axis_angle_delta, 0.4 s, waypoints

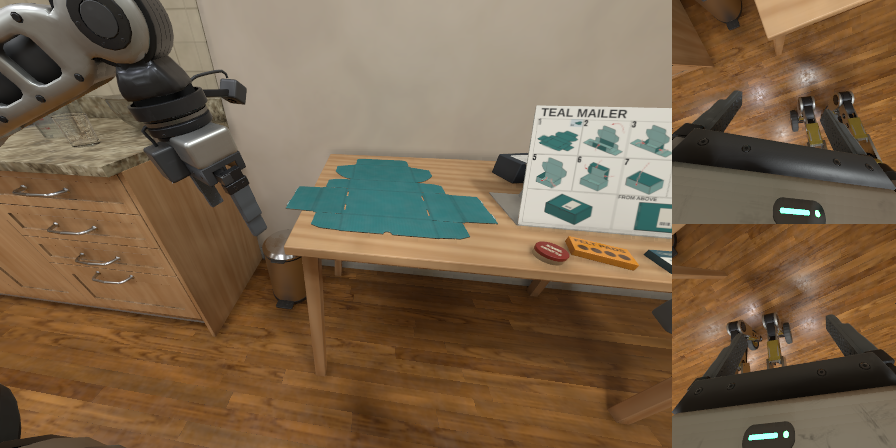R 315 -251 960, 8 0 -100, 0 -100 0, 110. L 335 269 951, 19 -7 -98, -34 -94 0, 110. Base. Head 20 35. Camera 123 30 1122, 77 28 -57, 34 -94 0

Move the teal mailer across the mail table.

right position: -0.1 0.0 0.0; rotation: 0.56 0.81 -0.20 0.3
left position: 0.1 0.0 -0.1; rotation: -0.03 0.02 -1.00 0.5
base: 6.7 0.6 10.3
